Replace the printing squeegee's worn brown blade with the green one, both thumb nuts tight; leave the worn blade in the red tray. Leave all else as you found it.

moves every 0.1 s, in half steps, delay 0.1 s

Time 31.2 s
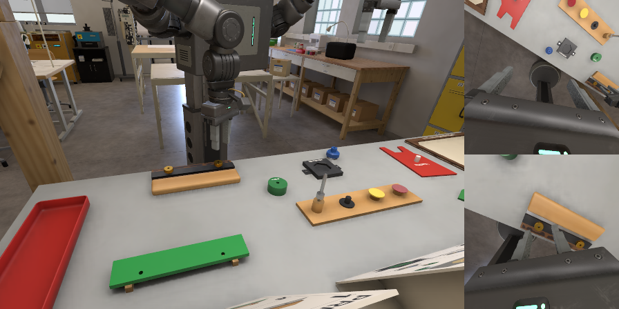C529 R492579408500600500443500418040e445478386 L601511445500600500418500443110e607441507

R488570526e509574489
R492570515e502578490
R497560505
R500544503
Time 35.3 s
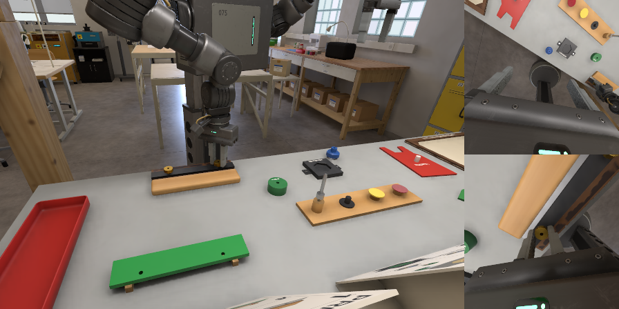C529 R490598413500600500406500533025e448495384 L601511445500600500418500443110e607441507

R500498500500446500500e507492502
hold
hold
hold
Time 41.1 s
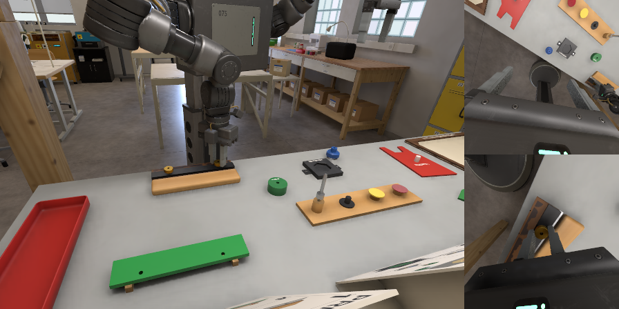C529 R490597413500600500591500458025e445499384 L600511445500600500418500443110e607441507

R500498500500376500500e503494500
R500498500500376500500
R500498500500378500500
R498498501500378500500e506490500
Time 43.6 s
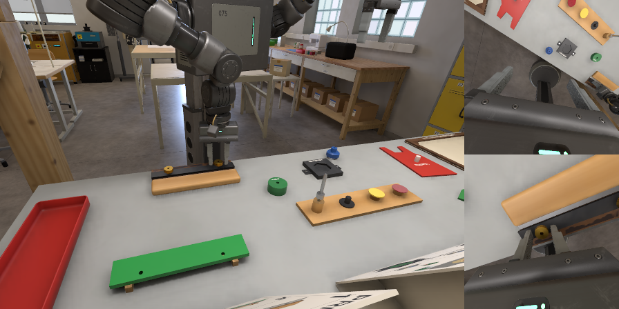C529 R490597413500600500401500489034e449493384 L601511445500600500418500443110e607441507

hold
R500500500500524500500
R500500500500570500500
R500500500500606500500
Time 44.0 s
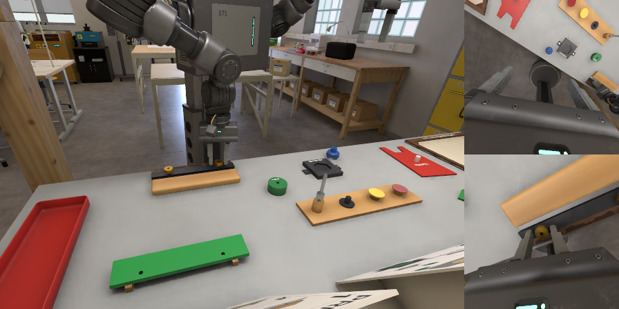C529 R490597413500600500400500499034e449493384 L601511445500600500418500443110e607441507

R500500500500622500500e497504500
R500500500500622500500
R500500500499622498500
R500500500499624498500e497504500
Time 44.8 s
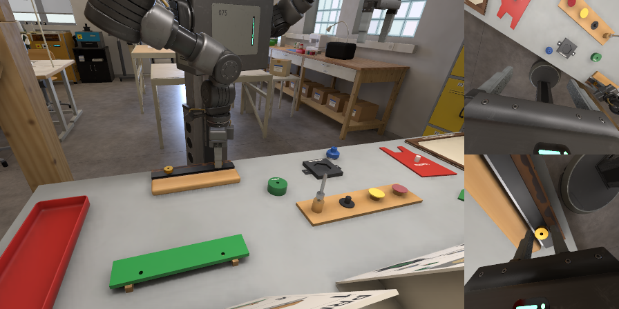C529 R490597413500600500506500600034e447496384 L601511445500600500418500443110e607441507

R502500499500624500500
R500500500500622500500
R500500500500622500500e500506500
R500498500500622500500
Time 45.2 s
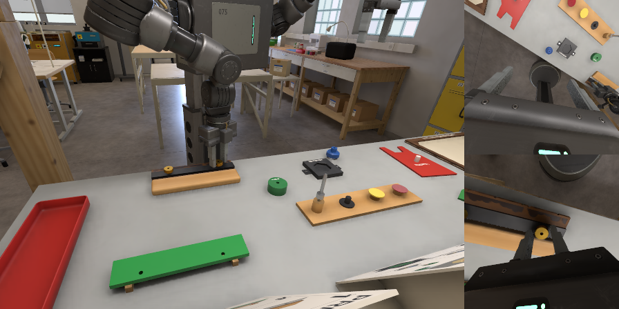C529 R490597413500600500578500562034e446497384 L601511445500600500418500443110e607441507

R501498502500622500500
R500500503500622500500e500504500 Le498500501
R500500500500622500500
R499500498500624500500
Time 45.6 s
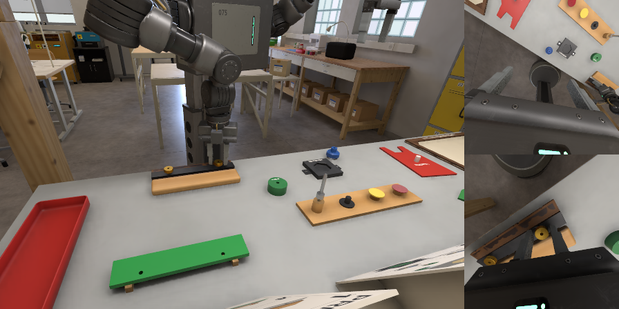C529 R490597413500600500599500484034e446498384 L601511445500600500418500443110e607441507

R500500500500624500500
R500500500500624500500e502502499
R500500500500622500500
R500500500500622500500
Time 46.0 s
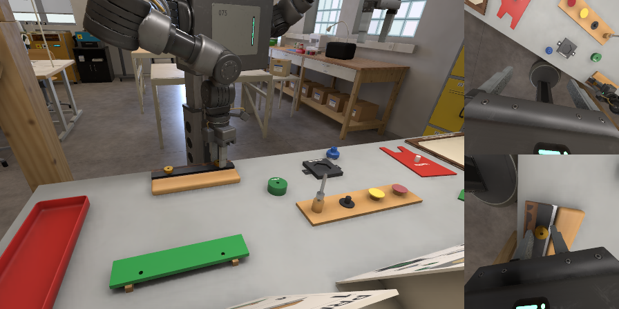C529 R490597413500600500554500416034e445499384 L601511445500600500418500443110e607441507

R501498502500624500500
R498500501500598500500e500502500
R498500501501554502500
R500500500
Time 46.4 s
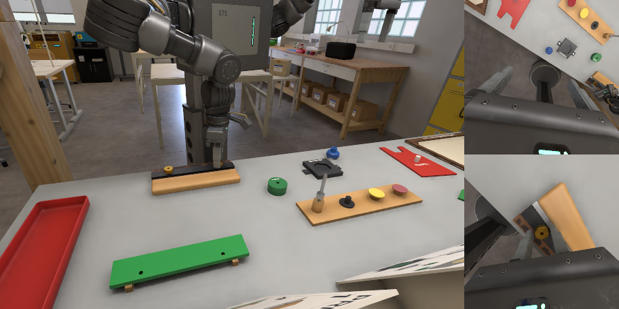C529 R490597413500600500484500401034e445500384 L601511445500600500418500443110e607441507

hold
R500500500500498500466
hold
hold
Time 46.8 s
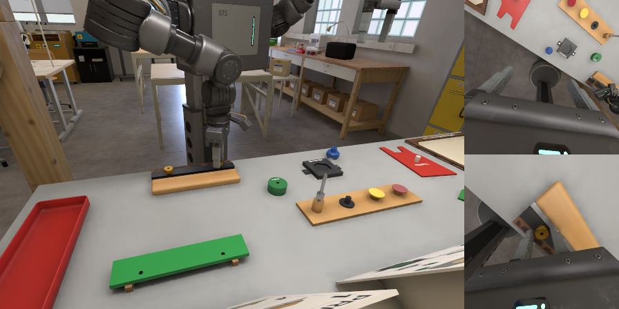C529 R490597413500600500481500402034e445500384 L601511445500600500418500443110e607441507

hold
hold
hold
R500500500500476500500
R500500500500432500500
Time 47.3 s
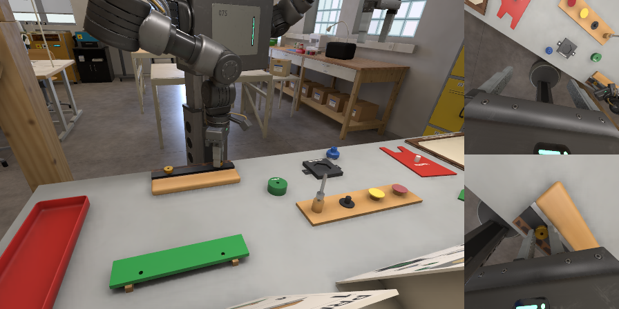C529 R490597413500600500481500402026e445500384 L601511445500600500418500443110e607441507

R500500500500394500500
R500500500500378500500e504492499
R500500500500378500500
R500500500500378500500
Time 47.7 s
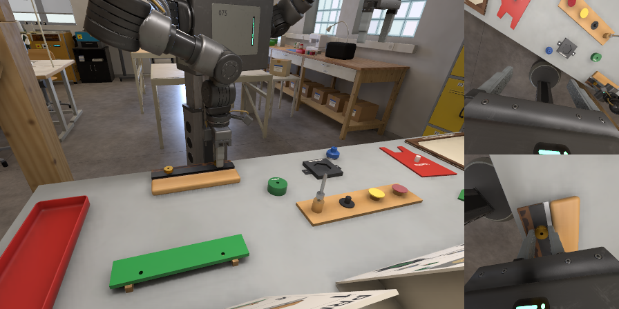C529 R490597413500600500540500408026e445499384 L601511445500600500418500443110e607441507

R500500500500378500500e503494500 Le498500501
R500500500500376500500
R500500500500376500500
R500500500500378500500e506492500
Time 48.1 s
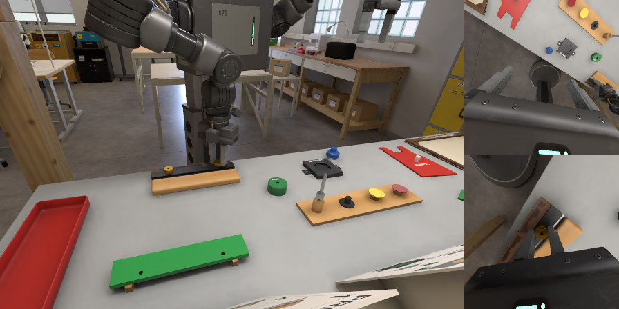C529 R490597413500600500595500468026e446498384 L601511445500600500418500443110e607441507

R500500500500378500500
R500498500500376500500
R500498500500376500500
R500498500500378500500e503490500
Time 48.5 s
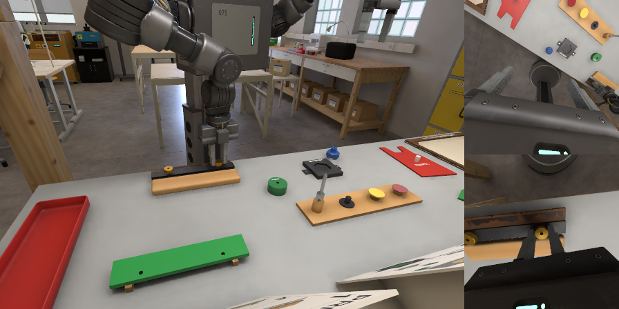C529 R490597413500600500587500549026e446497384 L601511445500600500418500443110e607441507

R500498500500378500500
R500498500500376500500
R500498500500376500500
R500498500500376500500e507494502
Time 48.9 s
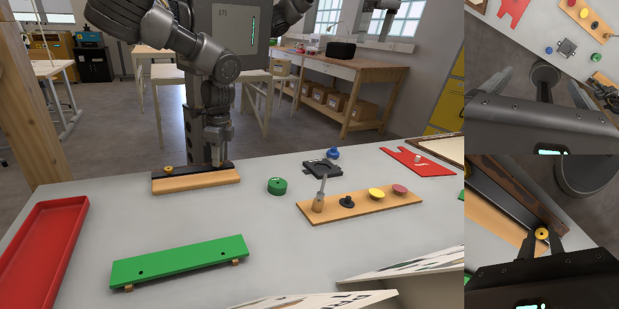C529 R490597413500600500523500597026e447496384 L601511445500600500418500443110e607441507

R500498500500378500500
R500498500500376500500
R500498500500378500500e507494502
R500498500500376500500
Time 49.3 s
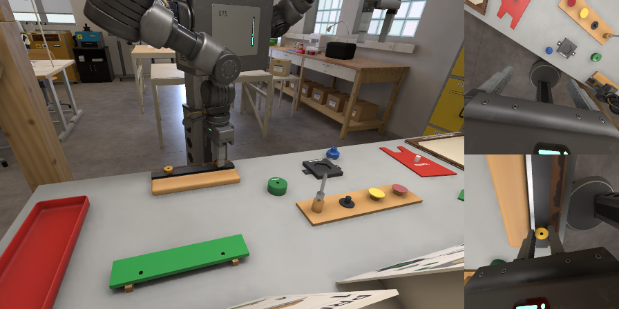C529 R490597413500600500443500582026e447495384 L601511445500600500418500443110e607441507

R500498500500376500500
R500498500500378500500e507494502
R500498500500402500500
R500498500500446500500
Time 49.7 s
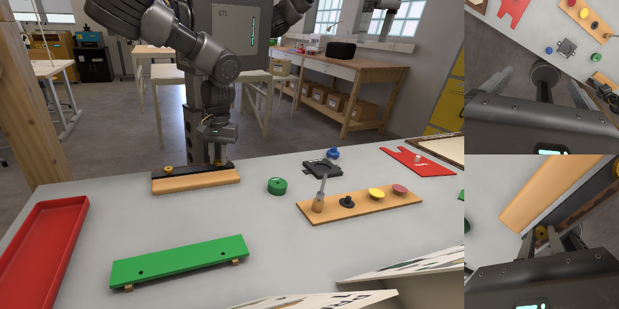C529 R490597413500600500401500513026e447494384 L601511445500600500418500443110e607441507

R498498501500482500500
hold
hold
hold
hold
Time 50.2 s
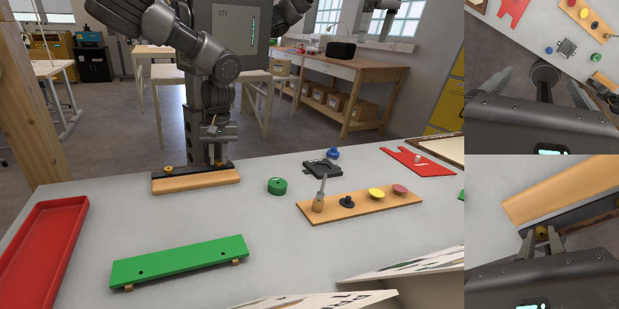C529 R490597413500600500401500489026e448494384 L601511445500600500418500443110e607441507

R500498500500500500514
R500498500500500500508
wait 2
R500500500500526500500
R500500500500570500500
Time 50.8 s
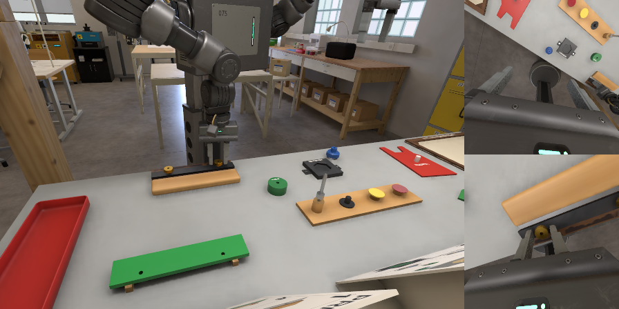C529 R490596413500600500401500489034e448493384 L601511445500600500418500443110e607441507

R500502500500606500500e500502500
R500500500500618500500
R501500502500624500500
R500500503500624500500
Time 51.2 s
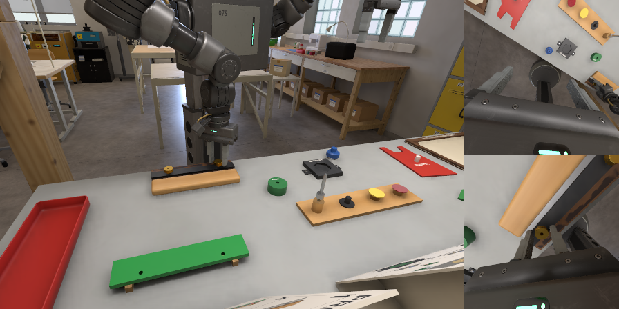C529 R490597412500600500411500546034e447494384 L601511445500600500418500443110e607441507

R498500501500622500500e497504500
R500500500500622500500
R500500500500622500500
R500500500501622502500
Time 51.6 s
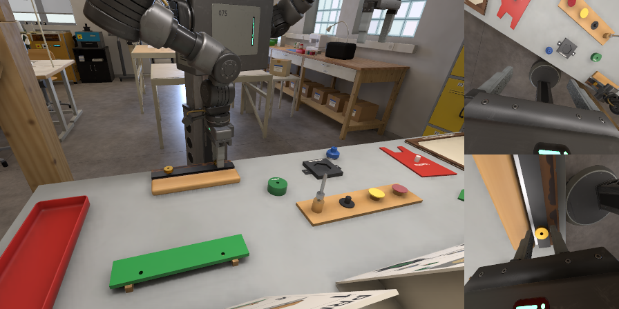C529 R490597413500600500475500597034e447495384 L601511445500600500418500443110e607441507

R500500500500624500500e500502500 Le499500498
R500500500500624500500
R500500500500624500500
R500500500500624500500
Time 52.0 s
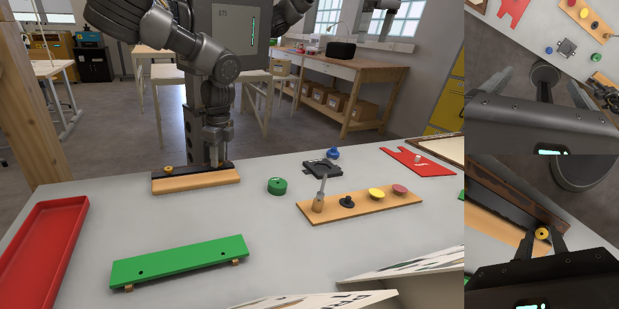C529 R490597413500600500555500584034e446496384 L601511445500600500418500443110e607441507

R500500500500624500500e503504500
R500500500500624500500
R500500500500624500500
R498500501500624500500
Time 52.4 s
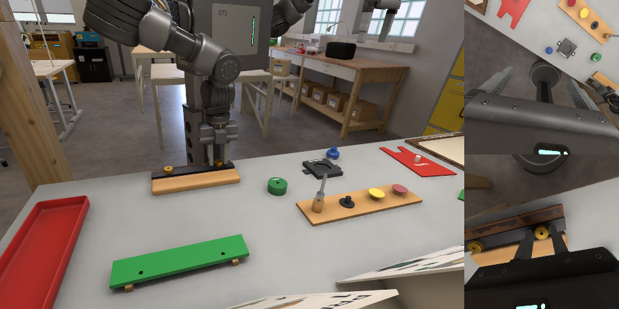C529 R490597413500600500599500515034e446497384 L601511445500600500418500443110e607441507

R498500501500624500500e503502500
R500500500500624500500
R503500500500622500500
R500500500501622502500
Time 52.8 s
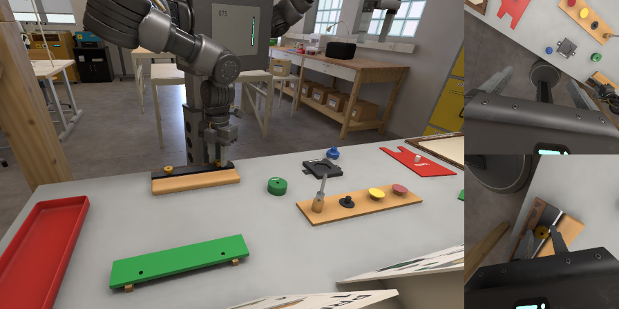C529 R490597413500600500577499436034e445498384 L601511445500600500418500443110e607441507

R500500500500624500500e499504498
R498500501500624500500
R498500501500624500500
R500500500500624500500e499502498
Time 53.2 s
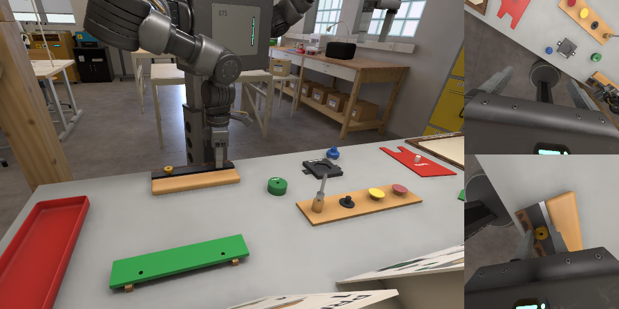C529 R490597413500600500505500400034e445500384 L601511445500600500418500443110e607441507

R500500500500598500500
R501500502500554500500
hold
hold
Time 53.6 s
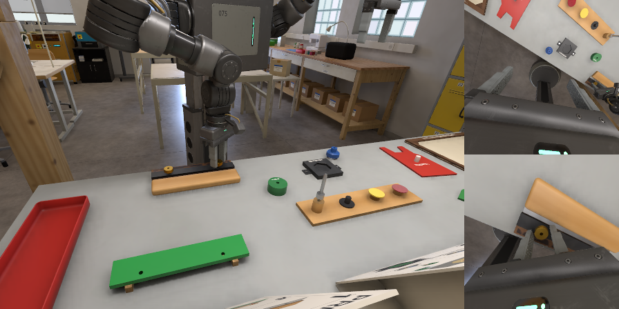C529 R490597413500600500443500418034e445500384 L601511445500600500418500443110e607441507

R500498500500498500466
hold
hold
R500500500
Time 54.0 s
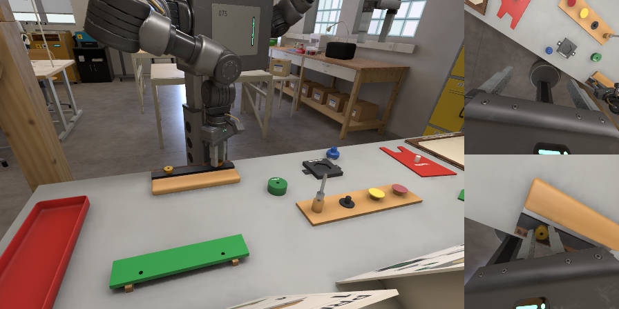C529 R490597413500600500443500418026e445500384 L601511445500600500418500443110e607441507

R500500500500476500500
R500500500500432500500
R500500500500394500500e502492499
R500500500500378500500
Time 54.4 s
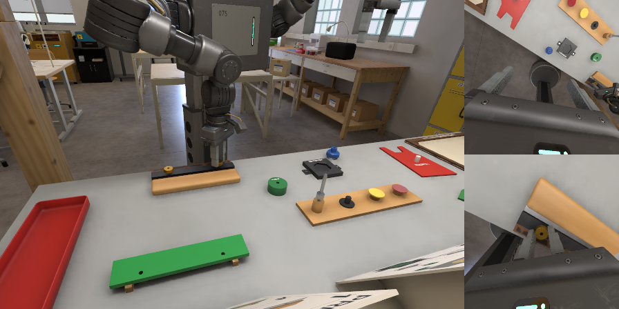C529 R490597413500600500459500409025e445500384 L601511445500600500418500443110e607441507

R500500500500376500500
R500500500500378500500
R500500500500378500500e502494499
R500500500500376500500
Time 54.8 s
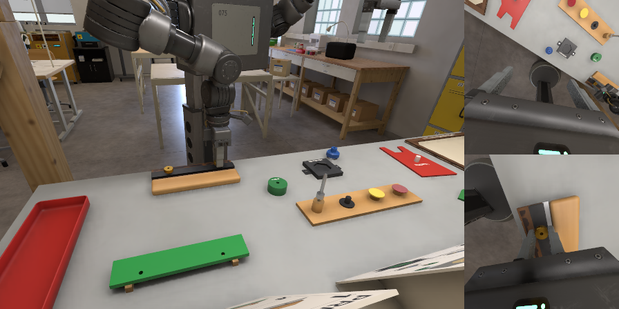C529 R490597413500600500539500408025e445499384 L601511445500600500418500443110e607441507

R500500500500376500500
R500500500500378500500e506492500
R500500500500378500500
R500500500500378500500
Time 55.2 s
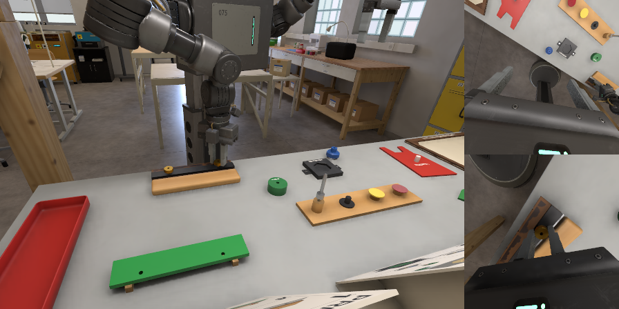C529 R490597413500600500595500468025e445498384 L601511445500600500418500443110e607441507

R500500500500376500500
R500500500500376500500e506490500
R500498500500376500500
R500498500500376500500
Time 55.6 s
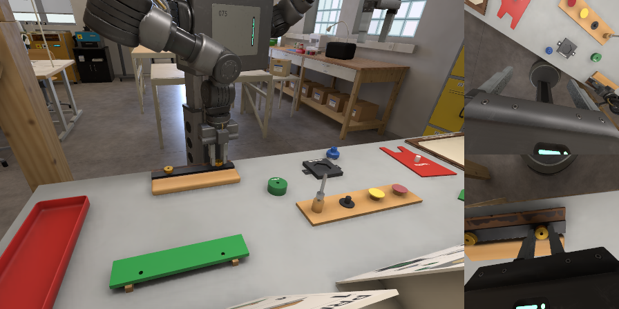C529 R490597413500600500587500548025e446497384 L601511445500600500418500443110e607441507

R500498500500378500500
R500498500500378500500
R500498500500376500500e506490500
R500498500500376500500
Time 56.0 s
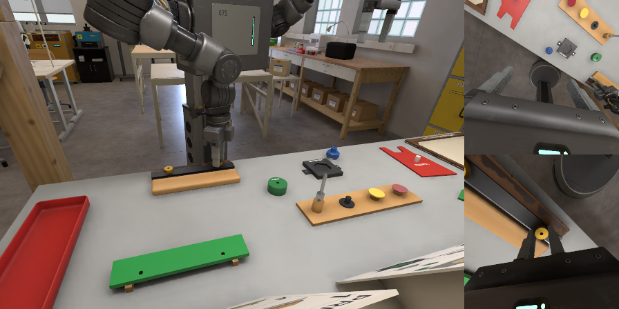C529 R490597413500600500522500597025e446496384 L601511445500600500418500443110e607441507

R500498500500376500500
R500498500500378500500
R500498500500378500500e503492500
R500498500500378500500
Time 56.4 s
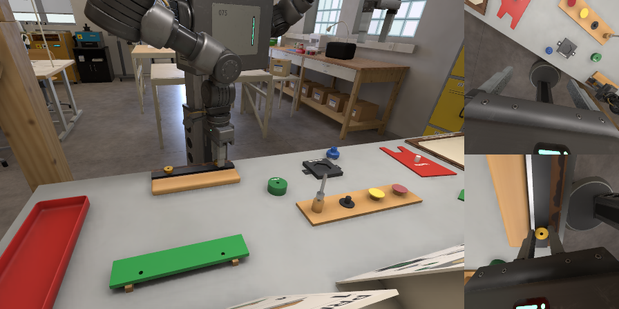C529 R490597413500600500442500582025e447495384 L601511445500600500418500443110e607441507

R500498500500376500500
R500498500500376500500e503492500
R500498500500402500500
R500498500500446500500
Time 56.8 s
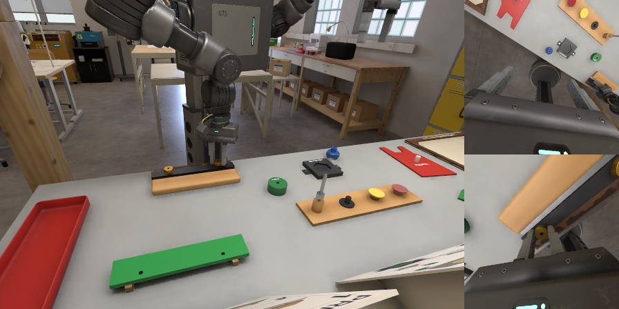C529 R490597413500600500401500513025e448494384 L601511445500600500418500443110e607441507

hold
hold
hold
R500498500500500500514
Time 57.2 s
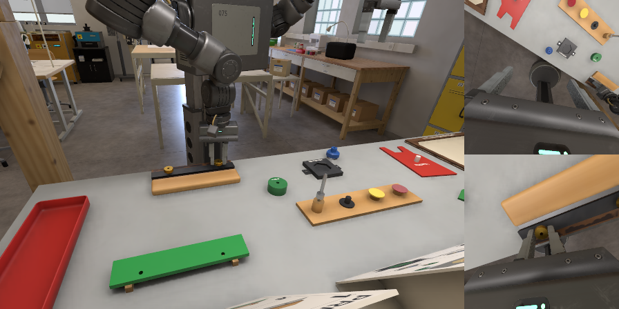C529 R490597413500600500401500489025e448494384 L601511445500600500418500443110e607441507

R500498500500500500508
hold
hold
hold
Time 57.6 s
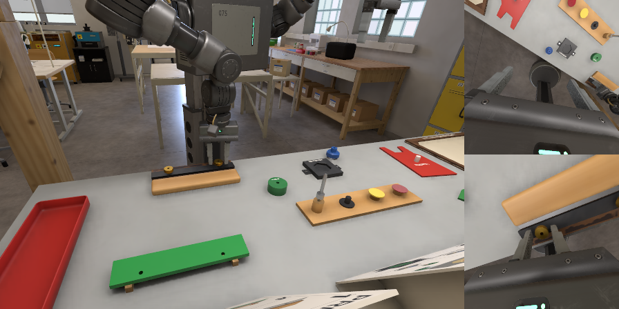C529 R490596413500600500401500489033e448493384 L601511445500600500418500443110e607441507

hold
R498500501500524500500
R498500501500568500500
R500500500500606500500e497502500
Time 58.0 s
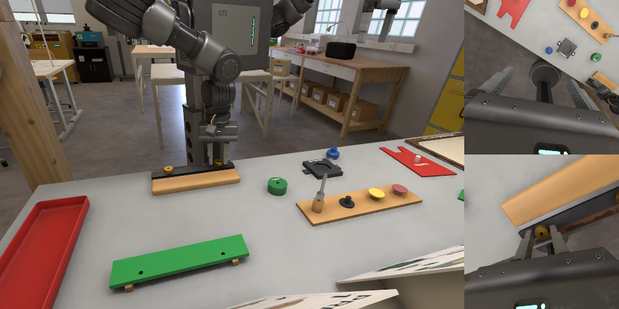C529 R490597413500600500400500499033e448494384 L601511445500600500418500443110e607441507

R500500500500620500500
R500500500500622500500
R500500500500622500500e497504500
R500500500498622501500
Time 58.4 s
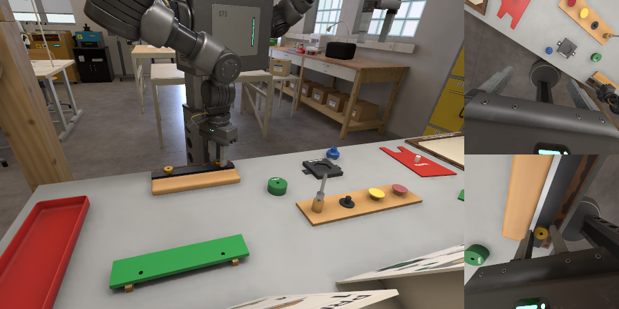C529 R490597413500600501430500572033e447495384 L601511445500600500418500443110e607441507

R500500500498622501500
R501500502500624500500
R500500500500624500500e497500500
R500500500500624500500
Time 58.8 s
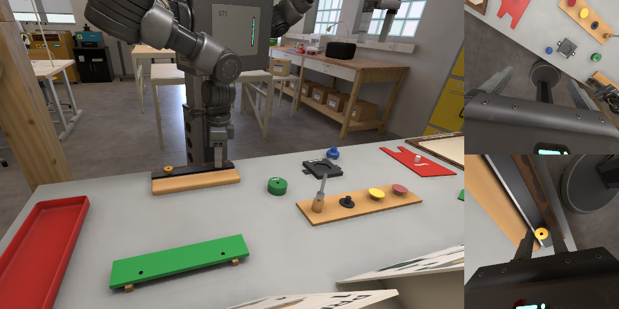C529 R490597413500600500506500600033e447496384 L601511445500600500418500443110e607441507

R500500500498624501500
R500500503500624500500
R500498500500622500500e497504500
R500500500500624500500
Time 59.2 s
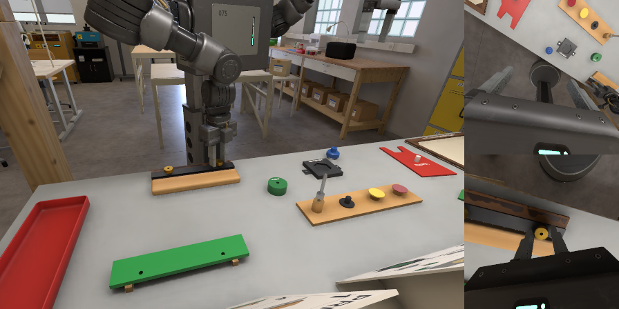C529 R490597413500600500578500562033e446497384 L601511445500600500418500443110e607441507

R500500500500622500500
R498502501500624500500e500506500
R500498500498624501500
R500498500498624501500
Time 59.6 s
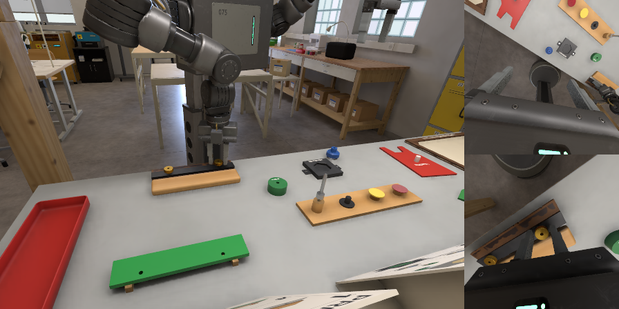C529 R490597413500600500599500483033e445498384 L601511445500600500418500443110e607441507

R500498500500622500500
R500500500500624500500e496506498
R500500500500622500500
R500500500500624500500e502500499
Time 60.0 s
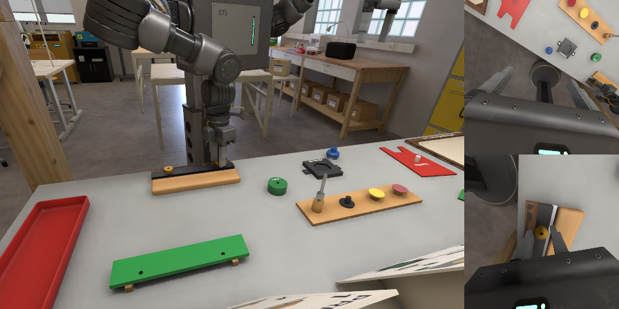C529 R490596413500600500554500416033e445499384 L601511445500600500418500443110e607441507

R498502501500624500500
R500500500500598500500
R500500500500554500500
R500500500
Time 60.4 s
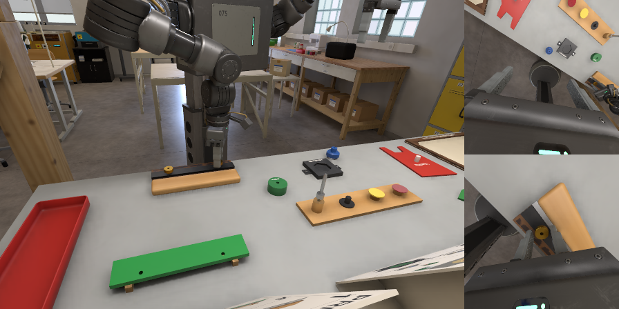C529 R490597413500600500484500401033e445500384 L601511445500600500418500443110e607441507

hold
R501500502500498500466
hold
hold
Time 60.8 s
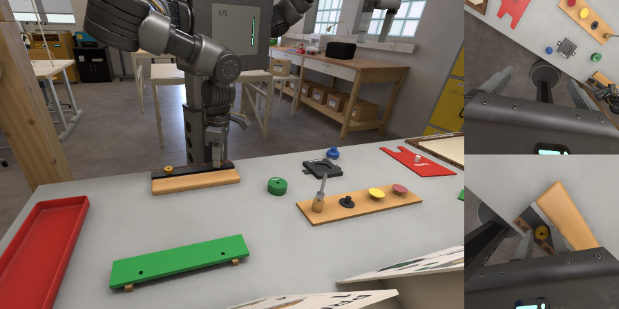C529 R490597413500600500481500402028e445500384 L601511445500600500418500443110e607441507

hold
R500498500500476500500
R500498500500430500500
R500498500500394500500e502492499
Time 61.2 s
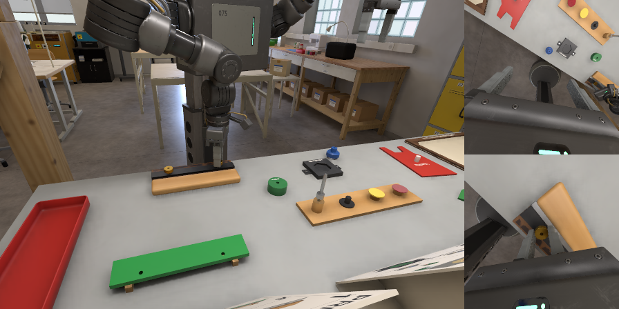C529 R490597413500600500491500400025e445500384 L601511445500600500418500443110e607441507

R500498500500380500500
R500498500500378500500
R500498500500378500500e503492500
R500498500500376500500
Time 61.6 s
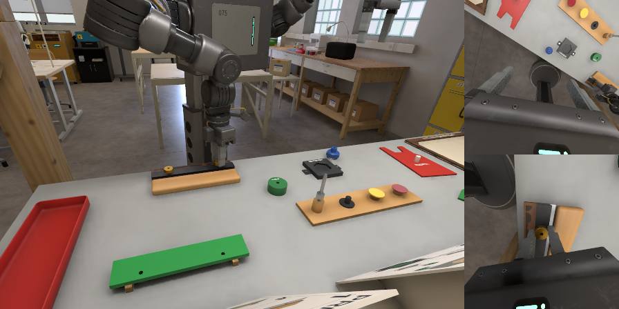C529 R490597413500600500566500425025e445499384 L601511445500600500418500443110e607441507

R500498500500376500500
R500498500500376500500e506492500
R498498501500376500500
R498498501500378500500
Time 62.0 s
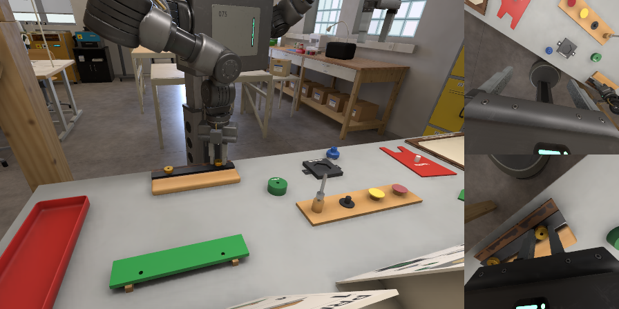C529 R490597413500600500600500499025e446498384 L601511445500600500418500443110e606441507

R498498501500378500500e503490500
R500498500500378500500
R500498500500378500500
R500498500500376500500
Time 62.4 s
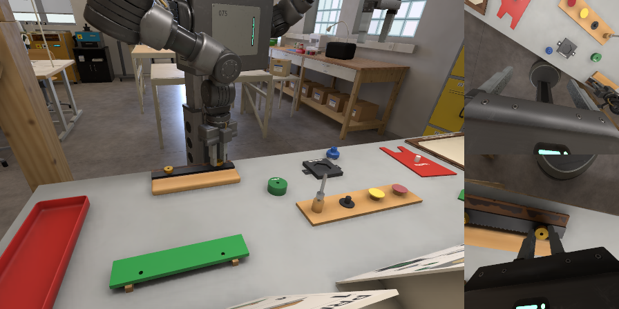C529 R490597413500600500568500573025e446496384 L601511445500600500418500443110e607441507

R500498500500376500500
R500498500500376500500e503490500
R500498500500378500500
R500498500500378500500
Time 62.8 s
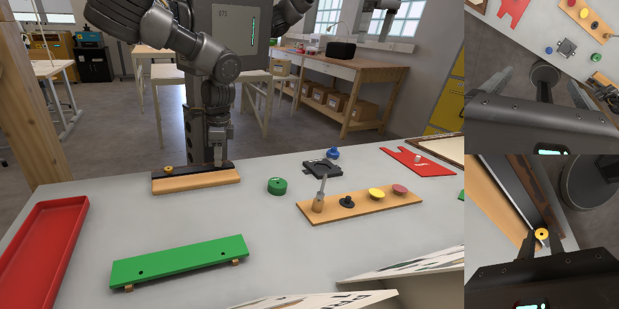C529 R490597413500600500492500600025e446496384 L601511445500600500418500443110e607441507

R500498500500376500500e503492500
R498498501500378500500
R498498501500376500500
R500498500500376500500e503490500
